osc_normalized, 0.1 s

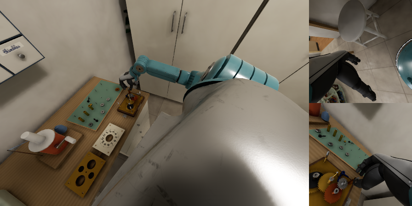R 505 -342 856, 3 5 -100, 97 24 5, 21, tips 15 29 125, 24 65 125, 6 65 125. L 103 306 611, -63 -10 -77, -52 -69 51, 96, tips 15 12 123, 21 -106 124, 4 -106 125. Base. Camera 103 -59 1363, 31 -46 -83, -83 -56 0

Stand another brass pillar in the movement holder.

[-0.006, 0.117, 0.021, -0.008, 0.010, 0.023, 0.56, 0.000, 0.000, 0.000, 0.000, 0.000, 0.000, 0.000, 0.000, 0.000, 0.000, 0.000, 0.000, 0.000, 0.000, 0.000, -1.00, 0.000, 0.000, 0.000, 0.000, 0.000, 0.000, 0.000, 0.000, 0.000, 0.000, 0.000, 0.000]
